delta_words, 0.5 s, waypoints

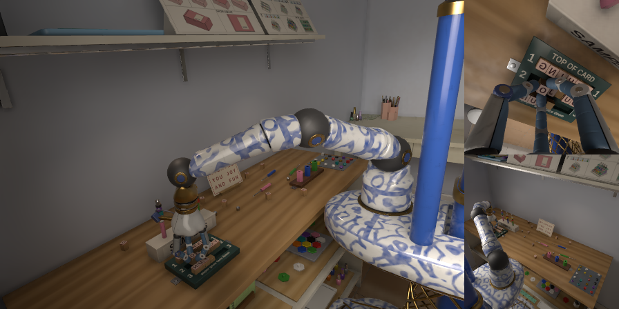R -156 502 647, -5 100 3, 67 1 74, 17, tips 0 -14 145, 16 8 147, -15 8 147. Base. Camera 546, -3 32 95, 100 9 0

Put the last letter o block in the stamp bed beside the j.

R right 0 open 7t500495500i503502500m498501500 B500500500
